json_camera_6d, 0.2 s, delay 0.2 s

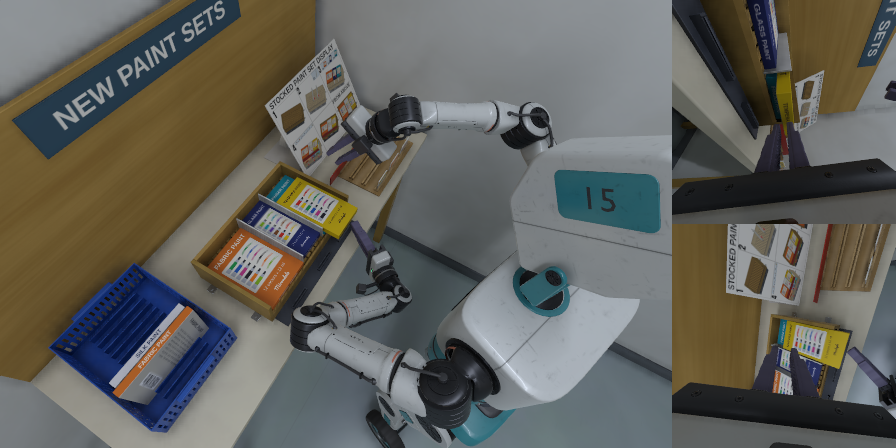R 0 -179 961, -54 16 83, 68 67 31, 22. L 61 10 1146, -43 -76 49, 0 -54 -84, 12. Base. Camera 1057, 5 -52 -85
{"right": {"position": [0.000, -0.179, 0.961], "rotation": [0.501, -0.726, 0.471, 0.677, 0.668, 0.309], "gripper": 0.022}, "left": {"position": [0.061, 0.010, 1.146], "rotation": [-0.905, 0.360, -0.227, -0.005, -0.543, -0.840], "gripper": 0.012}, "base": [0.000, 0.000, 0.000]}

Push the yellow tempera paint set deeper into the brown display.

{"right": {"position": [0.000, -0.179, 0.961], "rotation": [0.499, -0.728, 0.470, 0.678, 0.666, 0.312], "gripper": 0.022}, "left": {"position": [0.051, 0.005, 1.149], "rotation": [-0.906, 0.357, -0.226, -0.006, -0.544, -0.839], "gripper": 0.012}, "base": [0.000, 0.000, 0.000]}
